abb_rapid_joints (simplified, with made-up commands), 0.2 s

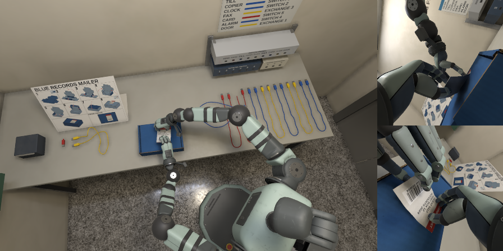R joints 103 19 48 61 21 -15 -64, 677 -123 936, 2 2 -100, 83 56 3, 30, tips 13 17 105, 18 60 106, 3 60 105, -11 60 102. L joints 86 10 41 78 -51 34 -101, 624 -75 968, 74 -40 -53, -30 51 -81, 22, tips 12 -19 105, 18 -54 106, 3 -54 105, -10 -54 102. Torso joints 764. Base. Camera 323 131 2084, 20 -29 -94, -82 -57 0
T_ROB_R: MoveAbsJ [102.6,18.8,47.9,60.7,21.3,-15.5,-63.8], v10, fine, tool0;
T_ROB_R: g_MoveTo 29.8;
T_ROB_R: Set_thumb [12.7,17.4,104.5];
T_ROB_R: Set_index [17.6,59.7,105.5];
T_ROB_R: Set_middle [3.4,59.8,105.4];
T_ROB_R: Set_ring [-10.7,59.7,101.6];
T_ROB_L: MoveAbsJ [86.0,10.1,40.6,78.2,-50.9,33.6,-101.1], v10, fine, tool0;
T_ROB_L: g_MoveTo 22.0;
T_ROB_L: Set_thumb [12.5,-19.4,104.6];
T_ROB_L: Set_index [17.7,-54.1,105.8];
T_ROB_L: Set_middle [2.8,-53.9,104.8];
T_ROB_L: Set_ring [-10.2,-53.7,102.1];
Set_torso [764.3];
Set_base [0.0,0.0,0.0];

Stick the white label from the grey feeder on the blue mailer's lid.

T_ROB_R: MoveAbsJ [102.1,18.6,47.7,60.3,21.4,-15.7,-63.9], v20, fine, tool0;
T_ROB_R: g_MoveTo 35.5;
T_ROB_R: Set_thumb [12.6,13.6,105.1];
T_ROB_R: Set_index [17.6,60.1,106.2];
T_ROB_R: Set_middle [3.4,63.6,106.3];
T_ROB_R: Set_ring [-10.8,59.6,101.7];
T_ROB_L: MoveAbsJ [86.0,10.3,40.5,78.3,-51.0,33.6,-101.1], v10, fine, tool0;
T_ROB_L: g_MoveTo 20.3;
T_ROB_L: Set_thumb [12.5,-23.4,104.6];
T_ROB_L: Set_index [17.7,-56.0,104.8];
T_ROB_L: Set_middle [3.8,-55.9,104.8];
T_ROB_L: Set_ring [-10.2,-55.7,102.1];
Set_base [0.1,0.1,0.0];
